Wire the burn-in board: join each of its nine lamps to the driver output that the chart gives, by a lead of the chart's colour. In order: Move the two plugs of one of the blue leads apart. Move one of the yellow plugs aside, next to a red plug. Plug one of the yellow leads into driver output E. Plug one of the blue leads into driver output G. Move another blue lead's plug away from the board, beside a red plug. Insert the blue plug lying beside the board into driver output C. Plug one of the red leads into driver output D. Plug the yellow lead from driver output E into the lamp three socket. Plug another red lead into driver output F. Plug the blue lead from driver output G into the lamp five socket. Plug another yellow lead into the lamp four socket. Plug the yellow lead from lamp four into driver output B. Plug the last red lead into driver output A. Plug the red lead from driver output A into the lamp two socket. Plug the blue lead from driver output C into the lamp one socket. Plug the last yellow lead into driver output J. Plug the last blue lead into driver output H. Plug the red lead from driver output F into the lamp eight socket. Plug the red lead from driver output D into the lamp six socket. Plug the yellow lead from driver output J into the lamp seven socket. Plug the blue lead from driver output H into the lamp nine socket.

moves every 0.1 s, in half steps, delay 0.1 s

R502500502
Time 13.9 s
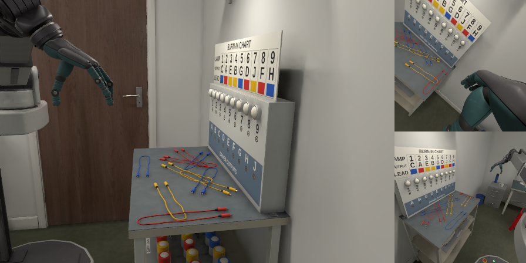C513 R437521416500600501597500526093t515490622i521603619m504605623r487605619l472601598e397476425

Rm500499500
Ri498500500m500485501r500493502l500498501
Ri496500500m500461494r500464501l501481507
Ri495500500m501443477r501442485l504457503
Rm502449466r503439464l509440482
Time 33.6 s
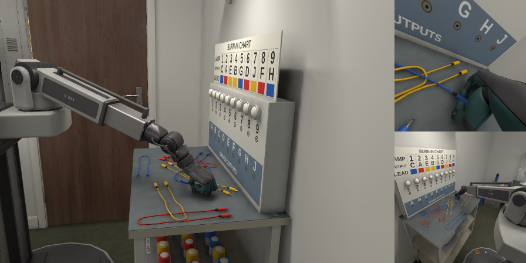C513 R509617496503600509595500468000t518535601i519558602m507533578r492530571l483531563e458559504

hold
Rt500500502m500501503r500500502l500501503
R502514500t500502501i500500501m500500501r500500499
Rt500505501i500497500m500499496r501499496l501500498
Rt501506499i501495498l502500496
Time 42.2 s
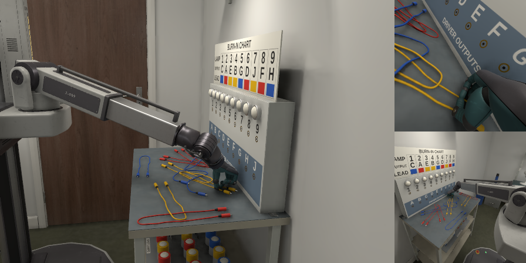C513 R528617509500600500574500567000t519539601i521550598m507533580r492530573l484531563e487560495

R502502500t499492504i497513506r500501503
Rt499492504i496513506r500501502l500501504
R500504498i496512506l500501502
Rt499493503i496512506r500500501l500501502
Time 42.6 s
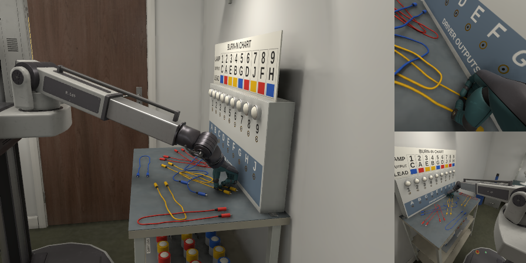C513 R528617510500600500574500567000t518535603i519557601m507536587r492531577l482532569e487559495

Ri496512506l500500502
Rt500497501i498505504
R504510500t500502500i500498502
Rt500503499
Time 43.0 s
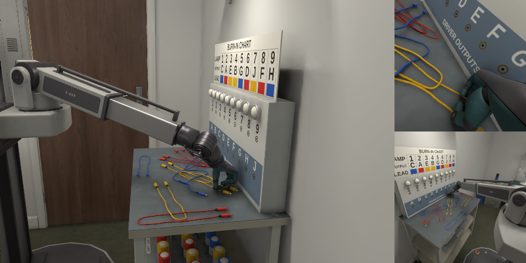C513 R527617509500600500574500567000t517532604i519558602m507536587r492531578l482532570e486559495

Rt500505500i500497501
Rt500505500i499502502
R500512498t500505500
Rt500505500
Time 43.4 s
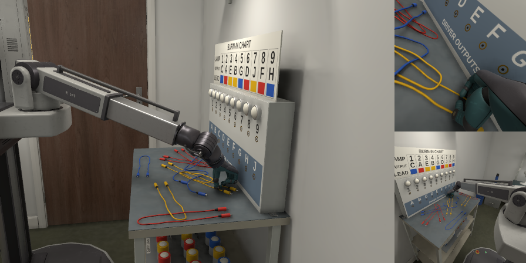C513 R528617510500600500574500567000t517535605i519557602m507536587r492531578l482532571e487559495

R502510498t500505500
hold
R502512498t501504500
hold
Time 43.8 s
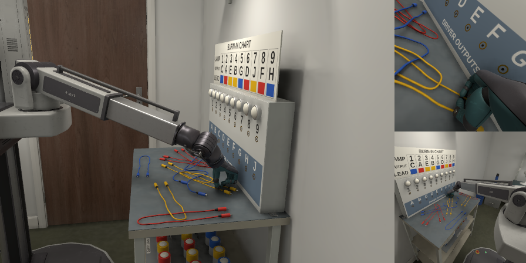C513 R528617510500600500574500567000t517539605i519557602m507536587r492531578l482532571e487559495

hold
R502510498
Rt500502500
R502512498t500502500
